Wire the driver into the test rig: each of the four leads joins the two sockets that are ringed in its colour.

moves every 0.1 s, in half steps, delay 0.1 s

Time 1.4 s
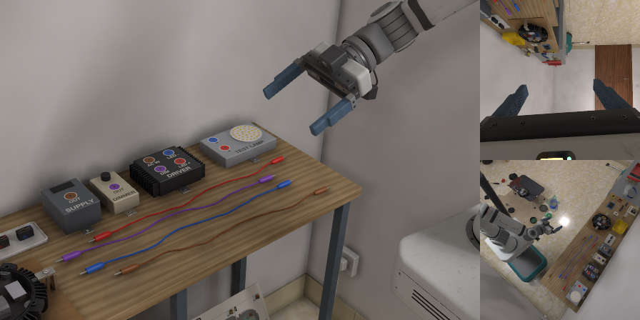C532 R524619472426546452558510419110e636537468

hold
R500502500
R500510500e500512500
R500524500e500524500
R500536500e502538500
R500544500e498544500
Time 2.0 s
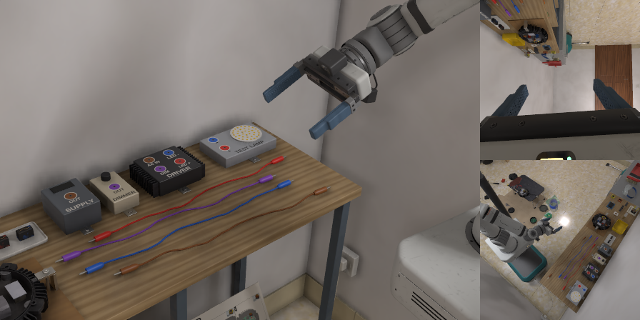C532 R524621472426546452558510419110e636539468

R500554500e495546503
R500556500e493544504
R500550500e497544503
R500544500e500544500
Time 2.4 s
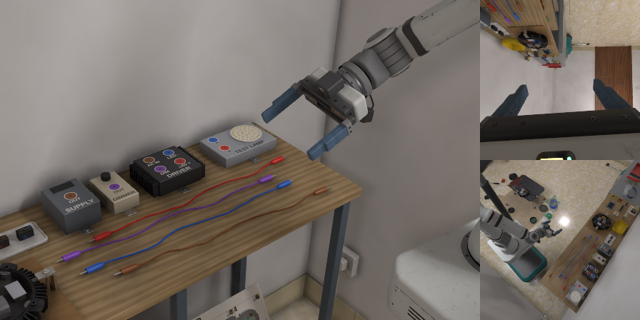C532 R524632472426546452558510419110e635548468

R500542500e500544500
R500542500e502544500
R500542500e502544500
R500544500e500544500
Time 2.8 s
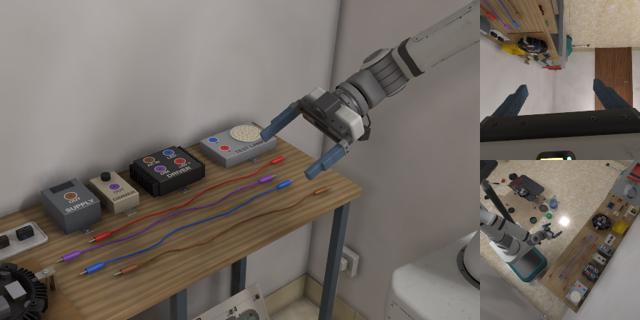C532 R524641472426546452558510419110e635557468

R500542500e502544500
R500542500e502544500
R500542500e502544500
R500544500e500544500
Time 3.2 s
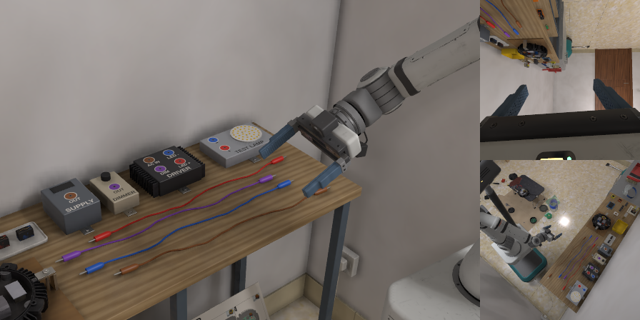C532 R524650472426546452558510419110e635566468

R500544500e500544500
R500544500e500544500
R500544500e500544500
R500544500e500544500
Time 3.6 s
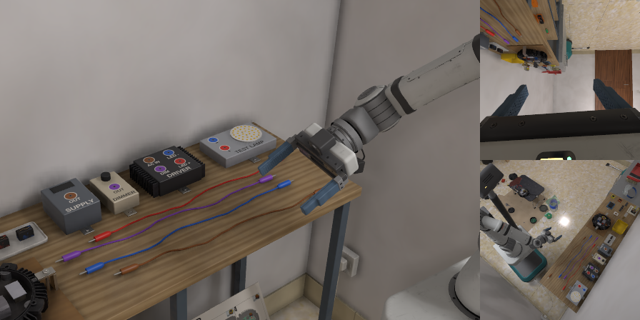C532 R524659472426546452558510419110e635575468

R500538500e503544497
R500528500e511544495
R500516500e509530496
hold
